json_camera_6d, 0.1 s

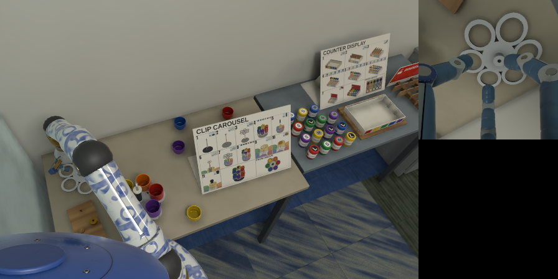R -509 107 1306, -6 58 81, -67 -63 40, 44, tips 0 -30 147, 26 15 147, -26 15 147. Base. Camera 1298, 7 -57 -82
{"arm": {"position": [-0.509, 0.107, 1.306], "rotation": [-0.744, 0.513, -0.428, -0.665, -0.631, 0.400], "gripper": 0.044, "thumb": [0.000, -0.030, 0.147], "index": [0.026, 0.015, 0.147], "middle": [-0.026, 0.015, 0.147]}, "base": [0.000, 0.000, 0.000]}

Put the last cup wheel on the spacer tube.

{"arm": {"position": [-0.520, 0.109, 1.363], "rotation": [-0.874, 0.356, -0.331, -0.480, -0.737, 0.476], "gripper": 0.044, "thumb": [0.000, -0.030, 0.147], "index": [0.026, 0.015, 0.147], "middle": [-0.026, 0.015, 0.147]}, "base": [0.000, 0.000, 0.000]}
